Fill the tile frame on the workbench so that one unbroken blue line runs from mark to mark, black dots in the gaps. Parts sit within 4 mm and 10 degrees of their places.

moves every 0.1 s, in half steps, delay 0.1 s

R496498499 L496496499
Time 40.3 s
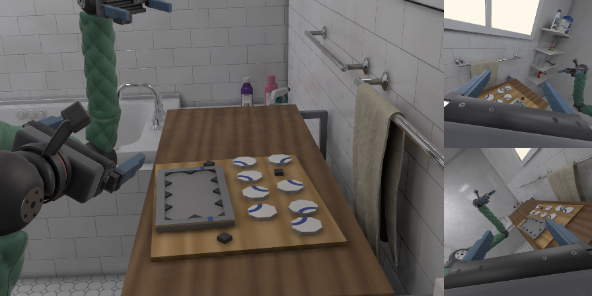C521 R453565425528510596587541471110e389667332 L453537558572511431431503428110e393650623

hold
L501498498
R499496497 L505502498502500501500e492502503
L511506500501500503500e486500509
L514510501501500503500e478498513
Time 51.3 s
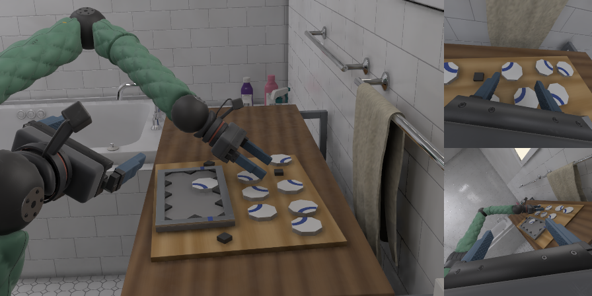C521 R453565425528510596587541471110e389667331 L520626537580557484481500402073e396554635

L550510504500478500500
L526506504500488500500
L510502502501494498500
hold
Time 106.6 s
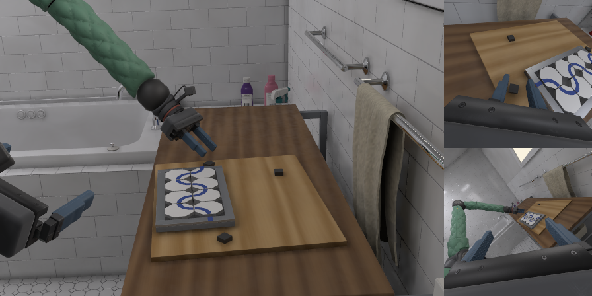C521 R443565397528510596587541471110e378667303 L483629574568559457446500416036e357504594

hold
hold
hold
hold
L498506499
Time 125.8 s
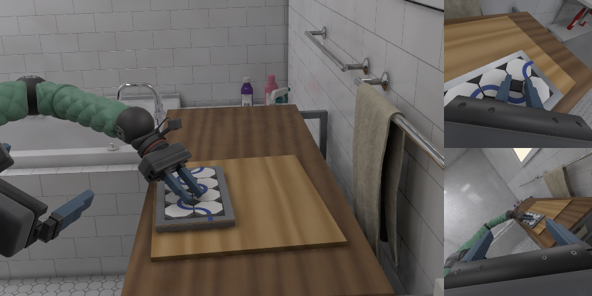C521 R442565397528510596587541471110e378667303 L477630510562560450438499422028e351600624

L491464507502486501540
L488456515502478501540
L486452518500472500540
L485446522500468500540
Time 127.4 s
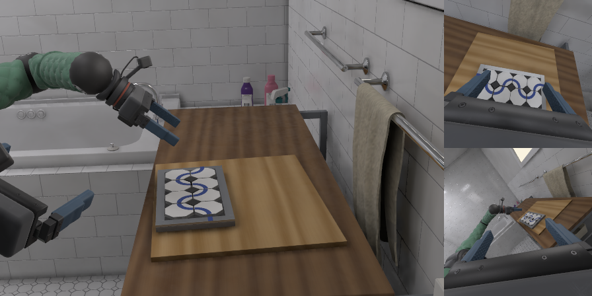C521 R442565397528510596587541471110e378667303 L468598525577564506507500400110e355583624

hold
hold
hold
hold
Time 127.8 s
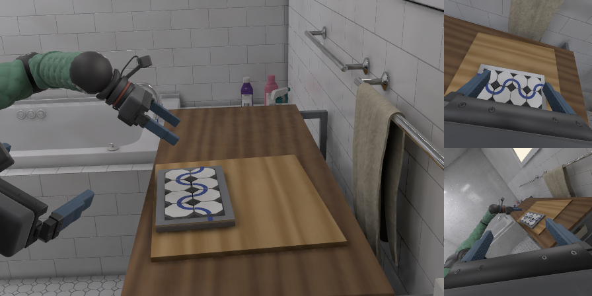C521 R442565397528510596587541471110e378667303 L468598525577564506507500400110e355583624

hold
hold
hold
hold
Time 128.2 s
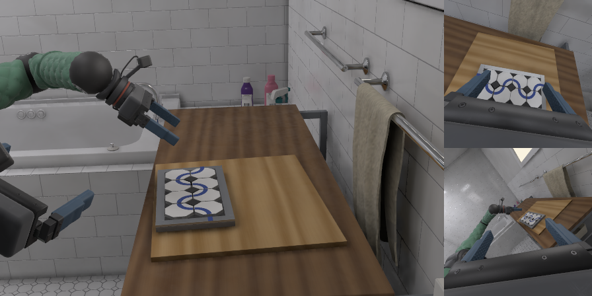C521 R442565397528510596587541471110e378667303 L468598525577564506507500400110e355583624

done
